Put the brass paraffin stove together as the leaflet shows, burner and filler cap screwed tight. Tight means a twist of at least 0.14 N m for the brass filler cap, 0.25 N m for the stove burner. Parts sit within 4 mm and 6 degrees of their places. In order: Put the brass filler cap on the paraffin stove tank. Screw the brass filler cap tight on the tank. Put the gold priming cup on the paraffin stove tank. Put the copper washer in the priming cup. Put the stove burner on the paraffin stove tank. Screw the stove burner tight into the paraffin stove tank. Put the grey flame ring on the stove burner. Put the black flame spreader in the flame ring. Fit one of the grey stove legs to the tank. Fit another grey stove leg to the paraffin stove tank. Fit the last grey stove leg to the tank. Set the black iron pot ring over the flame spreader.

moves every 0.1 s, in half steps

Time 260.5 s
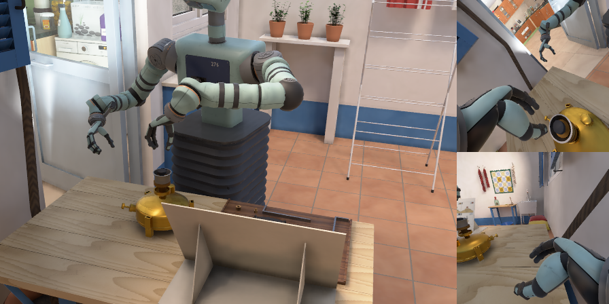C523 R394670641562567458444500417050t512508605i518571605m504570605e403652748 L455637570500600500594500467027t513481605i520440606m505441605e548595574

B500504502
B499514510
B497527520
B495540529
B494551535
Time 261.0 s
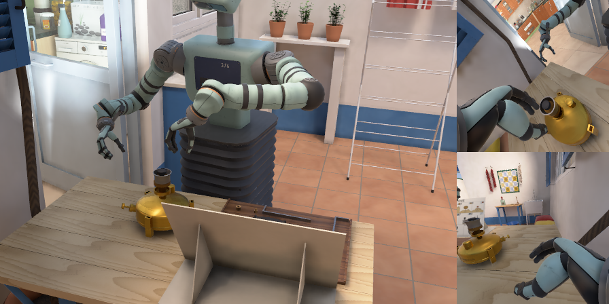C523 R410670629565566462450500414050t512508605i518571605m504570605e411652738 L476637562500600500596499474027t513481605i520440606m505441605e566595573

B493556539
R504496502 B493557540
B494554538
B495546533
B496535525
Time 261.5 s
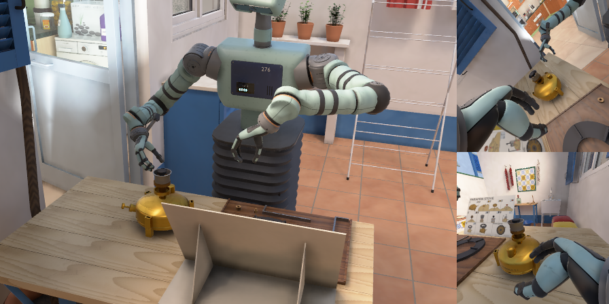C523 R447670607569567472462500407050t512508605i518571605m504570605e432652716 L523637550499600500599501487027t513481605i520440606m505441605e608595573

B497522515
hold
hold
hold
hold
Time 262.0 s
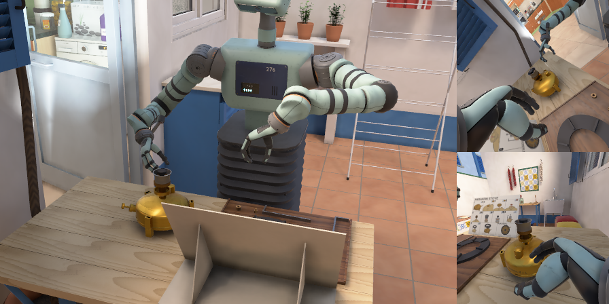C523 R450671606570566473464500407050t512508605i518571605m504570605e437652712 L526637550500600500599500489027t513481605i520440606m505441605e616595574

hold
hold
hold
hold
hold
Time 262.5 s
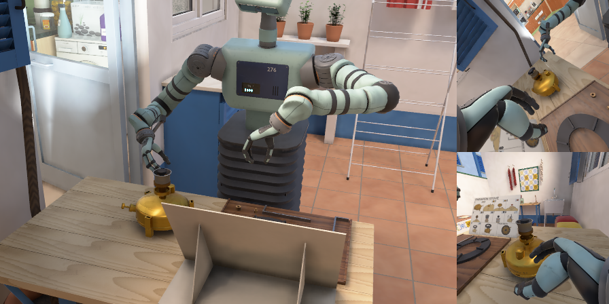C523 R451670606569567473464500407050t512508605i518571605m504570605e437652712 L527637550500600500599500489027t513481605i520440606m505441605e617595574

hold
hold
Lt500505501i500494501m500497501
Lt500514502i499484502m500489502
Lt500524500i498478500m499478501
